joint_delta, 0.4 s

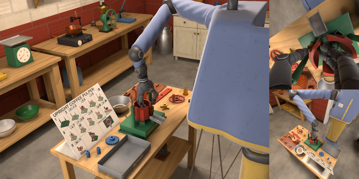R joints 96 37 -125 121 -70 -8 114, 562 -238 134, -9 -14 -99, 54 83 -17, 36, tips 0 -30 177, 15 28 178, -15 29 178. Torso joints 808. Base. Camera -177 1094 1057, 47 -75 -47, -86 -50 -6

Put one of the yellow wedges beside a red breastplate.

R485489500482503497495499t500500500i500500500m500500500 B500500500
